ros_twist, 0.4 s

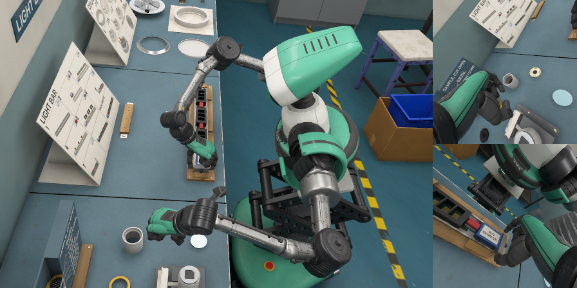R 426 96 824, -1 9 -100, -100 0 1, 39, tips 15 9 124, 15 83 126, 6 44 65, -10 41 57, -22 41 52. L 523 443 920, -1 0 -100, -83 56 1, 11, tips 17 -29 106, 18 -65 108, 7 -44 74, -10 -40 66, -21 -39 59. Base. Camera 518 1042 1852, -10 -71 -69, -99 2 12

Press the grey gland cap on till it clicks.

right_twist: {linear: {x: -0.066, y: 0.003, z: 0.024}, angular: {x: -0.16, y: 0.00, z: 0.00}}
right_gripper: {position: 0.041}
right_thumb: {thumb_x: 0.000, thumb_y: 0.003, thumb_z: 0.000}
right_index: {index_x: 0.000, index_y: 0.000, index_z: 0.000}
right_middle: {middle_x: 0.000, middle_y: 0.000, middle_z: 0.016}
right_ring: {ring_x: 0.000, ring_y: 0.000, ring_z: 0.008}
right_little: {little_x: 0.001, little_y: -0.003, little_z: 0.007}
left_twist: {linear: {x: 0.000, y: 0.000, z: 0.000}, angular: {x: 0.00, y: 0.00, z: 0.00}}
left_gripper: {position: 0.010}
left_thumb: {thumb_x: 0.000, thumb_y: 0.000, thumb_z: 0.000}
left_index: {index_x: 0.000, index_y: 0.000, index_z: 0.000}
left_middle: {middle_x: 0.000, middle_y: 0.000, middle_z: 0.000}
left_ring: {ring_x: 0.000, ring_y: 0.000, ring_z: 0.000}
left_little: {little_x: 0.000, little_y: 0.000, little_z: 0.000}
cmd_vel: {linear: {x: 0.000, y: 0.000}, angular: {z: 0.000}}
